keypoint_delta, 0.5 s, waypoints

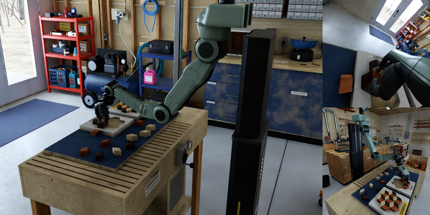R -341 769 1781, 2 100 -2, -58 3 82, 13, tips 23 33 129, 23 77 131, 8 54 76, -13 51 67. Base. Camera 827, 0 36 93, 100 0 0

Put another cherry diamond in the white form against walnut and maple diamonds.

R500501500502500496497500503t500499500i500501500m500499500r500500500 B500500500
